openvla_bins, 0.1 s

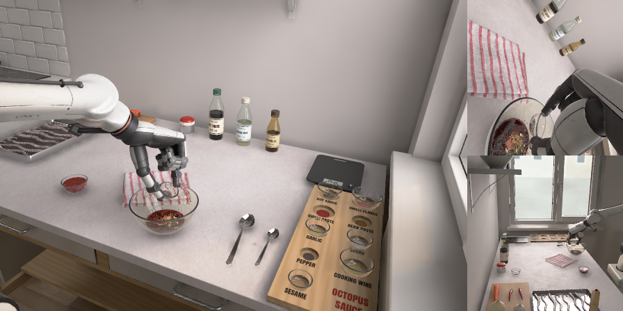R -165 78 880, 27 92 29, 46 -38 80, 28, tips 22 33 176, 22 100 178, 9 64 89, -14 61 80, -31 59 72. Base. Camera 568, 5 -90 -44

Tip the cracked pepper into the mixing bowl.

127 133 128 135 123 141 24 128 128 128 128 128 128 128 128 128 128 128 128 128 128 128 128 128 128
